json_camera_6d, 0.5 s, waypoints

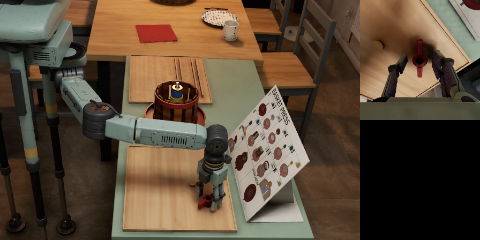R 93 255 1609, -7 81 59, 72 45 -53, 60. Base. Camera 1187, 7 -80 -59
{"arm": {"position": [0.093, 0.255, 1.609], "rotation": [0.695, -0.385, 0.608, 0.716, 0.451, -0.533], "gripper": 0.060}, "base": [0.000, 0.000, 0.000]}

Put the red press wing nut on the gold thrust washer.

{"arm": {"position": [0.093, 0.259, 1.611], "rotation": [0.695, -0.386, 0.607, 0.716, 0.450, -0.534], "gripper": 0.019}, "base": [0.000, 0.000, 0.000]}
